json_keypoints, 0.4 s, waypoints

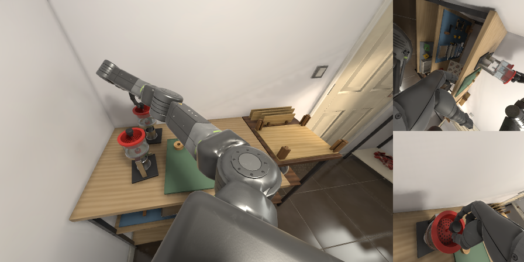R 599 -515 1122, 0 0 -100, -12 -99 0, 14, tips 12 26 124, 21 65 125, 7 44 64, -10 42 57, -22 41 51. L 257 48 950, -4 -91 42, -30 41 86, 96, tips 15 12 123, 21 -106 124, 4 -106 125, -13 -107 122, -28 -104 102. Base. Head -63 41. Camera 30 -74 1481, 35 -68 -65, -89 -46 0
{"right": {"points": [598.6, -514.6, 1241.5, 600.8, -498.4, 1121.5, 596.8, -531.8, 1121.6], "thumb": [12.2, 26.0, 123.6], "index": [21.4, 65.1, 125.3], "middle": [6.8, 44.3, 63.7], "ring": [-10.3, 41.6, 56.8], "little": [-21.7, 41.2, 51.4]}, "left": {"points": [262.6, 157.0, 900.1, 240.0, 71.7, 1000.0, 274.8, 24.2, 900.1], "thumb": [15.0, 12.0, 123.1], "index": [21.1, -105.6, 124.2], "middle": [4.0, -106.2, 125.3], "ring": [-12.6, -106.9, 121.5], "little": [-28.1, -104.4, 102.2]}, "base": [0.0, 0.0, 0.000], "head": [-1.097, 0.707]}

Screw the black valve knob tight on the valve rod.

{"right": {"points": [599.0, -517.1, 1242.1, 589.2, -499.3, 1122.2, 607.7, -534.8, 1122.1], "thumb": [13.8, 20.4, 123.6], "index": [21.5, 72.0, 125.7], "middle": [6.8, 43.3, 65.9], "ring": [-10.4, 41.7, 58.9], "little": [-21.0, 40.4, 54.2]}, "left": {"points": [262.6, 155.4, 900.5, 239.9, 70.0, 1000.3, 274.8, 22.7, 900.3]}, "base": [0.1, 0.0, 0.000]}
